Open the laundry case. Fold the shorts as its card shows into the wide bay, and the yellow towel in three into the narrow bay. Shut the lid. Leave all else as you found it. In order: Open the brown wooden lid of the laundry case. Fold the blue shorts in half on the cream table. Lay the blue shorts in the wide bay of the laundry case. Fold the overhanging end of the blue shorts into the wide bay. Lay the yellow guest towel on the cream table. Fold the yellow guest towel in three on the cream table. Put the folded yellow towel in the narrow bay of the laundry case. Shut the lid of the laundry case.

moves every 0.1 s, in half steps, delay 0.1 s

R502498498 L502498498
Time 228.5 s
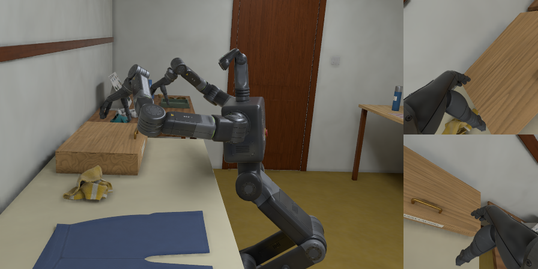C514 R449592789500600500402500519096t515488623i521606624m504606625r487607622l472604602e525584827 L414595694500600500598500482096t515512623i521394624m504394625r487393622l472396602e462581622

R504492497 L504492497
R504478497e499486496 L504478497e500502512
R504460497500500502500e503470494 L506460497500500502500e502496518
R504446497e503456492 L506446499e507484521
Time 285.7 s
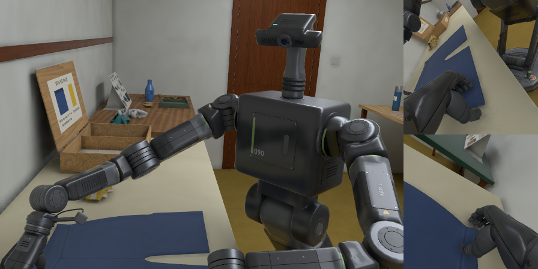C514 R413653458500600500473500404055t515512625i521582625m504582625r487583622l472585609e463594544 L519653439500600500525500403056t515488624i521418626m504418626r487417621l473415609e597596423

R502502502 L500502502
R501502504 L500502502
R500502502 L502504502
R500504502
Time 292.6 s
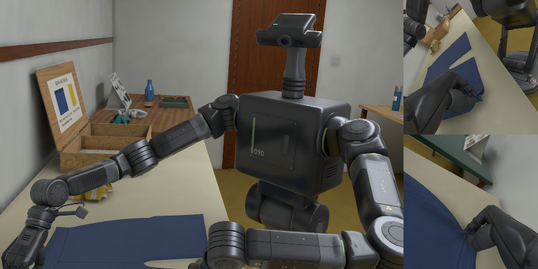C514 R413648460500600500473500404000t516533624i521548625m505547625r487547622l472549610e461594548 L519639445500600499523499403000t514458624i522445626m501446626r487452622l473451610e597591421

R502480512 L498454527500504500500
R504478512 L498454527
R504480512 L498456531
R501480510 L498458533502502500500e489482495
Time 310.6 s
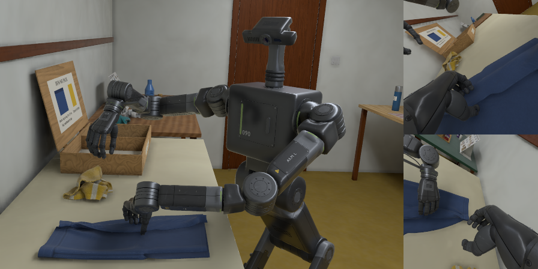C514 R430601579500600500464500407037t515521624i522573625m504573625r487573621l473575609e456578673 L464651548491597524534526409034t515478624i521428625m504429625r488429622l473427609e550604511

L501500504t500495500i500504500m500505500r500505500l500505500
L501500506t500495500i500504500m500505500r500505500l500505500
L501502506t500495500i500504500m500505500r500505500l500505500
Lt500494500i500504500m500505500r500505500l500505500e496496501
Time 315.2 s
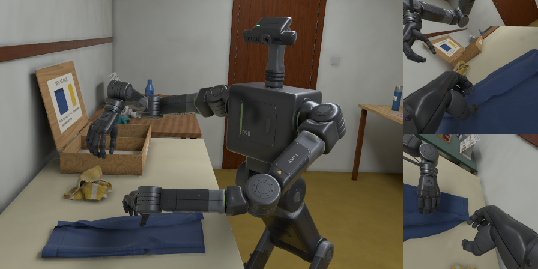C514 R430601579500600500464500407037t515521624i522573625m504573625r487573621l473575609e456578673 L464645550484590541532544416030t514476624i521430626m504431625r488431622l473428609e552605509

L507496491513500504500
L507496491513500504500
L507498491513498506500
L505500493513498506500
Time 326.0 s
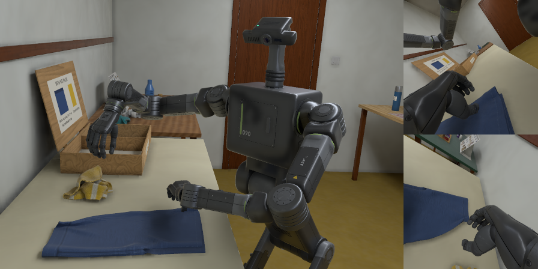C514 R430601579500600500464500407037t515521624i522573625m504573625r487573621l473575609e456579673 L495646587485584552523555419030t515476625i521430626m504431625r488430622l473428609e567606497

L516492528
L516492528
L514494528
L514496528
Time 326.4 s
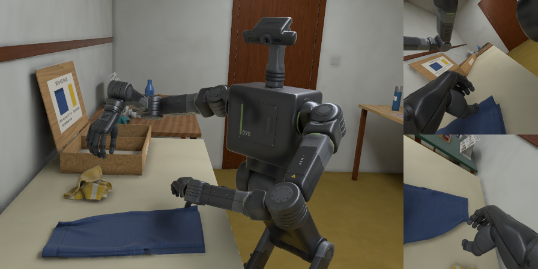C514 R430601579500600500464500407037t515521624i522573625m504573625r487573621l473575609e456578673 L498645593485584553523555419030t515476625i521430626m504431625r488430622l473428609e566606498

L512500529
L510500531
L510500531
L510500529e481492509
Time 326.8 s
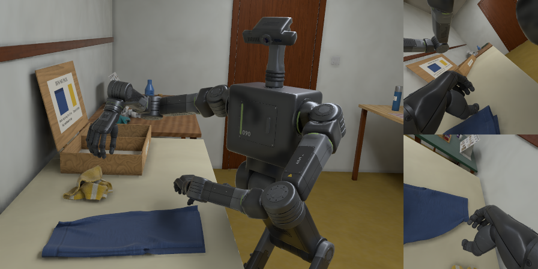C514 R430601579500600500464500407037t515521624i522573625m504573625r487573621l473575609e456579673 L500645600485584553523555419030t515476625i521430626m504431625r488430622l473428609e563606500

L506498517e486490504
Le492496503
hold
hold
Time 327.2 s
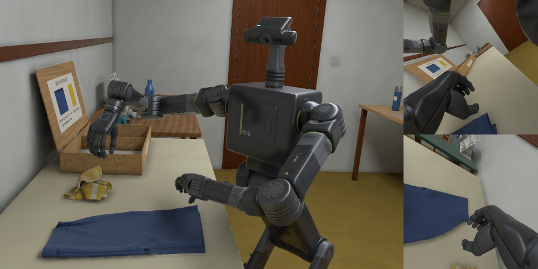C514 R430601579500600500464500407037t515521624i522573625m504573625r487573621l473575609e456578673 L501645602485584553523555419030t515476625i521430626m504431625r488430622l473428609e562605500

hold
R507494493t500494500i499506500m500507500r500507500l500506500 L499468492492492497500t500504500i500496500m500495500r500496500l500496500
R510492487t500488500i499512500m500512500r500513500l500510500 L498436486483484496500t500510500i500490500m500490500r500490500l500490500e448372461
R512490484500502500500t500485500i500516500m500516500r500515500l500515500 L499424480483480494500t500515500i500486500m500485500r500487500l500485500e445342463
R512492486i500511500r500511500 L503444475487482494500t500516500i500485500m500484500r500485500l500485499e463364479
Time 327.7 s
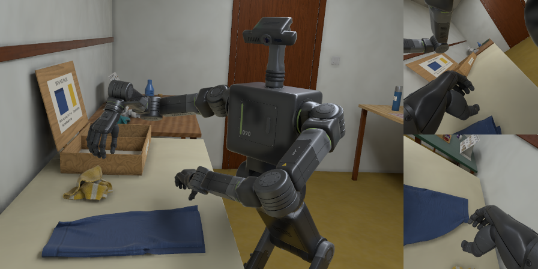C514 R431601578500600500464500407053t515513624i521581625m504581625r487582622l472583609e455579671 L500637600483588545530548417043t515482625i521424626m504424626r488424622l473421610e554585494

R513492488t500494500 L504454473491484493500r500489500e482392484
R513494488 L508458471493484493500e509448481
R512492486500502500500 L509460450495476493500e548500463
R516490482 L512464426495468493500
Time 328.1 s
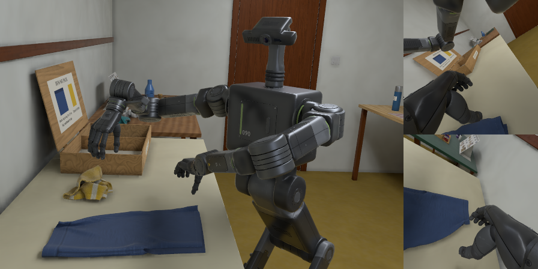C514 R433600575500600500463500407070t515505624i521589625m504590625r487590622l472591608e454580668 L501628594482591537542541419069t515495625i522411626m504411625r488411622l473409608e556572489

R517488478 L514468411497466490500
R517488479500502502500 L514468411497466490500
R516488482 L512466412496466488500
R516490482500502500500 L515468415496466488500
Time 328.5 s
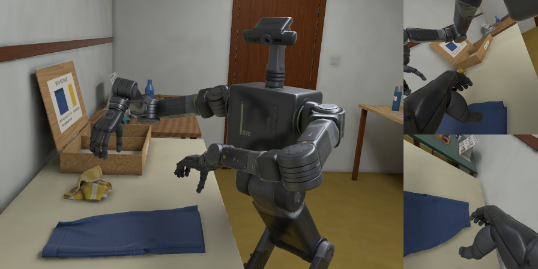C514 R436598571500600500462500408070t515504624i521589625m504590625r487590622l472591608e452581664 L503621576480593530563536431069t515495625i521411626m504411625r488410622l473409608e574574480

R516490482 L515466413495466491500
R517490479500502500500 L514466411495466491500
R517488479 L514466411497466490500
R517488479500502500500 L515468413497466490500
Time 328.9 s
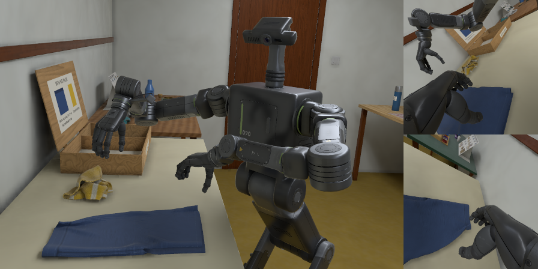C514 R438596567500600500461500408070t515504624i521589625m504590625r487590622l472591608e451582659 L506615557481596522580529448069t515495625i521411626m504411625r488410622l473409608e589569475

R518488481 L515468413497466490500
R518490481500502500500 L512466412494466489500e557458490
R515490480 L512466412494466489500
R515490480500502500500 L513466414495466491500
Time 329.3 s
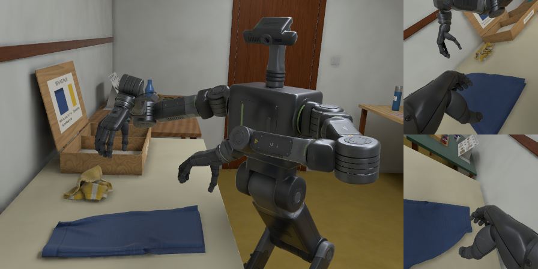C514 R442594563500600500459500409070t515504624i521589625m504590625r487590622l472591608e450583654 L508608538483597515593521469069t515495625i521411626m504411625r488410622l473409608e601561473

R516490482500502500500 L515468413497466490500
R518488481 L514466411497466490500
R516488482500502500500 L512466412497466490500
R515490480 L512466412494466489500
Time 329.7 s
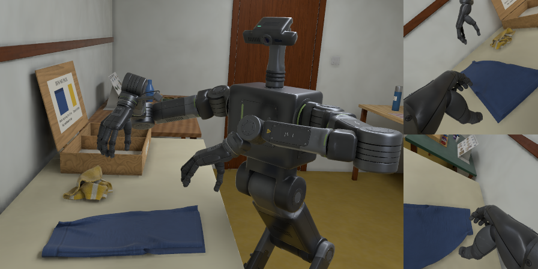C514 R445592559500600500458500409070t515504624i521589625m504590625r487590622l472591608e449583648 L511602520487599509599514492069t515495625i521411626m504411625r488410622l473409608e611557473

R516490482500502500500 L513468414494466489500e523474503
R516490482 L511466414495466491500e521474505
R516488482500502502500 L511466414495466491500e517478504
R516490482500502500500 L513468414495466491500e508490503
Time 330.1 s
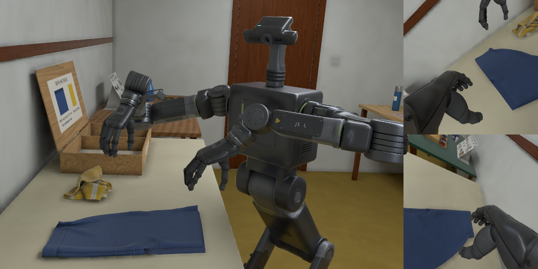C514 R447591555500600500457500410070t515504624i521589625m504590625r487590622l472591608e448583643 L513595501492600504598507516069t515495625i521411626m504411625r488410622l473409608e615552474

R516488482 L512466412497466490500
R516490482500502500500 L513468414497466490500
R511492488 L509478444497478492500
L503490479
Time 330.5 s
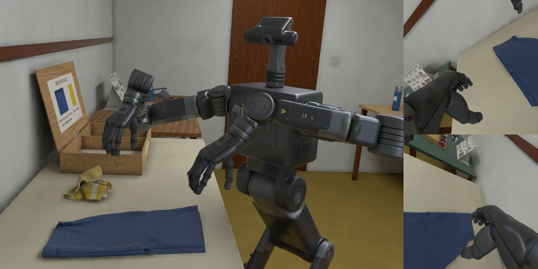C514 R450589551500600500456500410070t515504624i521589625m504590625r487590622l472591608e447582638 L516589483499600501592501539069t515495625i521411626m504411625r488410622l473409608e616550475

hold
L501498504498500500500
hold
hold
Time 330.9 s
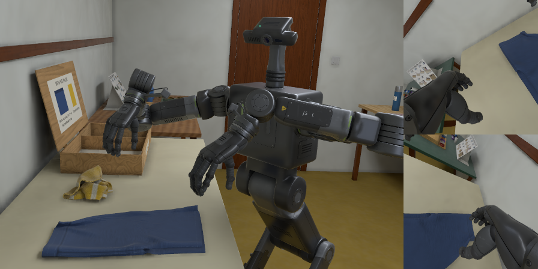C514 R450589551500600500456500410070t515504624i521589625m504590625r487590622l472591608e447582638 L516589482500600500592500540069t515495625i521411626m504411625r488410622l473409608e616550474

L502498502
hold
R502500502 L503498504
hold
hold
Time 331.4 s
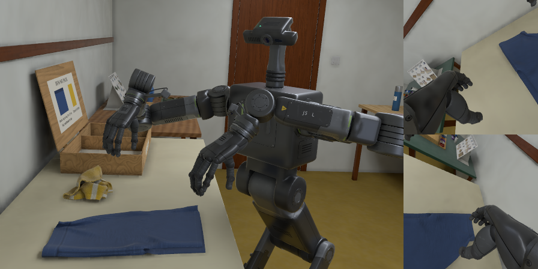C514 R450589551500600500456500410070t515504624i521589625m504590625r487590622l472591608e447582638 L516589482500600500592500540069t515495625i521411626m504411625r488410622l473409608e616550474

R500498502
L500496502
hold
B500501497
B499504489
B498509475
B497514461
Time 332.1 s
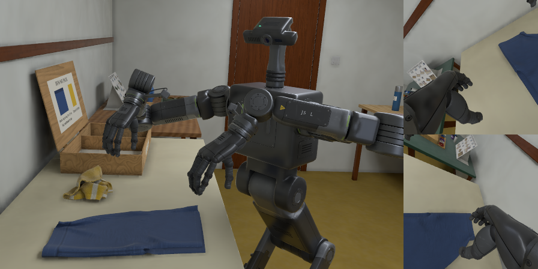C514 R450589553500600500454500411070t515504624i521589625m504590625r487590622l472591608e450582641 L514589483500600500592500538069t515495625i521411626m504411625r488410622l473409608e613550472

B496519448
B495522439
B495525432
B495527428
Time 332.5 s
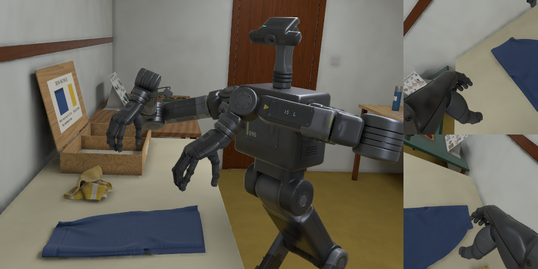C514 R452589567500600500440500420070t515504624i521589625m504590625r487590622l472591608e467582656 L504589488500600500597500523069t515495625i521411626m504411625r488410622l473409608e598550461

B496527425
L502500500 B496526427
B496526429
B495523437
